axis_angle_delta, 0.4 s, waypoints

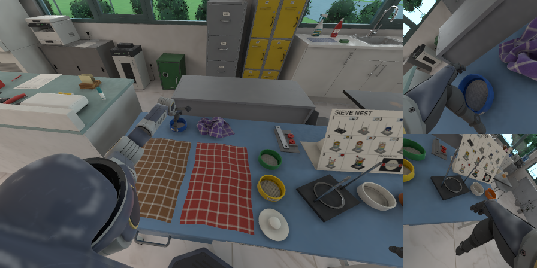R 350 -369 952, 0 0 -100, 98 -18 0, 96, tips 15 -12 123, 21 106 124, 4 106 125, -13 107 122, -28 104 102. L 641 518 842, 0 0 -100, -90 -43 0, 96, tips 15 32 111, 21 -124 112, 4 -125 113, -13 -125 109, -29 -120 89. Base. Head 30 45. Camera 104 41 1445, 61 35 -71, 50 -87 0

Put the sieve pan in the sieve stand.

right position: 0.0 0.0 0.0; rotation: -0.95 -0.32 -0.06 0.8
left position: 0.0 0.0 -1.5; rotation: -0.43 0.72 -0.55 0.4; thumb: 0.0 -0.5 0.4; index: 0.0 0.6 0.5; middle: 0.0 0.7 0.5; ring: 0.0 0.6 0.5; little: 0.1 0.5 0.4
base: 0.0 0.1 0.0
head: -0.2 0.2
